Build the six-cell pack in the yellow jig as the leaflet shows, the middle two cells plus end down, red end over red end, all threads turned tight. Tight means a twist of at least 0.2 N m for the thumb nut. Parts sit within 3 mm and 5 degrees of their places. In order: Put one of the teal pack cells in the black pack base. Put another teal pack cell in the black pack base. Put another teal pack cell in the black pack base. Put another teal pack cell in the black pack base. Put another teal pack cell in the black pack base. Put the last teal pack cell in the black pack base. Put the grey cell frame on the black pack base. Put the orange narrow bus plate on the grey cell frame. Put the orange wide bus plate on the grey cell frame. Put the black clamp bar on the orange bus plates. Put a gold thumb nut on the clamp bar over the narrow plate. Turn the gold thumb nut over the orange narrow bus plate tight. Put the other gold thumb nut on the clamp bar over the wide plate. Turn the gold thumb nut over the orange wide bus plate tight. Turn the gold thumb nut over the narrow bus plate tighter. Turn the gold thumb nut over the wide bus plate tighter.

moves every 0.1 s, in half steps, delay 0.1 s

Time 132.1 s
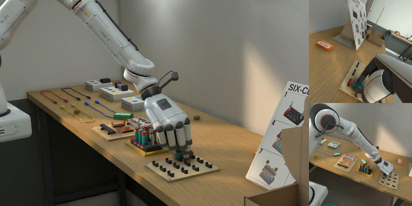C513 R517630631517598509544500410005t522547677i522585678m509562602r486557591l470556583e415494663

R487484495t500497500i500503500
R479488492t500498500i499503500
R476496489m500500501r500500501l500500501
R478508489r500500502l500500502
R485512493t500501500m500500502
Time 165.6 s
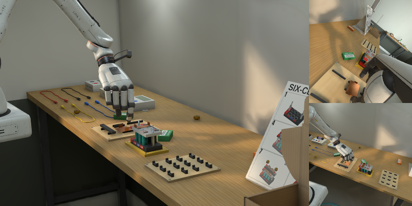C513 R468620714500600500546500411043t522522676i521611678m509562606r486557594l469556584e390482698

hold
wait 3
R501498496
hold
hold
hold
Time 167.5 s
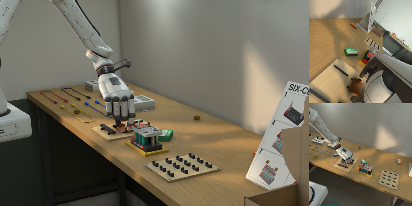C513 R468630713500600500549500413043t522522676i521611678m509562606r486557594l469556584e394485701

hold
Rt500502500i500499500
Rt500505500i500496500m500500497r500501497l501500498
Rt499500500i500500501m499500500r500501500l501500500
Rt500504500i500496500m500500499r500500499l501500499
Rt500501500i500498500m500500502r500500501l500500501
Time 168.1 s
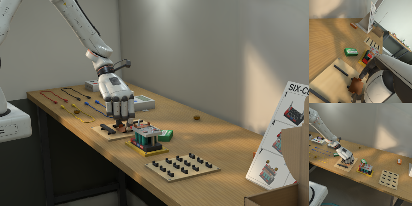C513 R468630713500600500549500413033t521529676i522606678m509562604r486558592l470556583e394485701

Rt500504500i500494500
Rt500504500r500500501
Ri500495500
Rt500502500i500497499m500500499
Rt501506499i501493498m500500496r500500496l501500497
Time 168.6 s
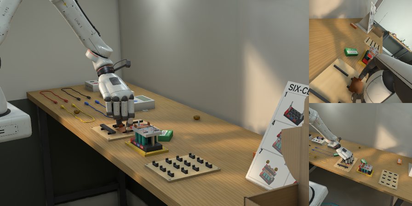C513 R468629713500600500549500413029t521531677i522602679m509561605r486557594l469556584e394485701

Rm500499495l501501496
R498500500t500508499i500493499m500500495r500500496
Rm500500495r500500496l501501496
Rm500500496r500500496
Ri501492499m500500496r500501496l500501497
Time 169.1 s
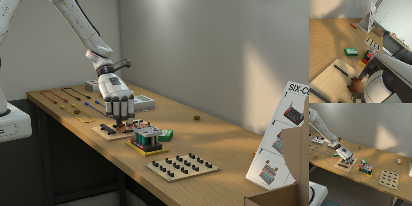C513 R468630713500600500549500413028t521532677i521602678m509561599r486557589l470557580e394485701

Rm500500496r500501496l500501497
Rm500500496r500501496l500501497
Rm500500496r500501496l500501497
hold
Rm500502498r499502498l500501498
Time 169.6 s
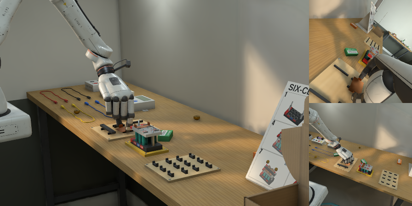C513 R468630713500600500549500413028t521532677i521602678m509561592r486558582l469559574e394485701

hold
hold
Rm500501499r500502499
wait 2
R498482498500502500500
R499462496500506500500
R504448493500518498500
R504446489500528500500
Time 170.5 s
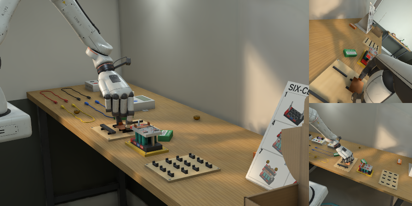C513 R468626712500600500547500412029t521532677i521601678m509564589r486561580l469560572e393483699

R507446487500534500500
R505448485500536502500
R506454481500538502500
R509460477500538500500
R512468472500538500500
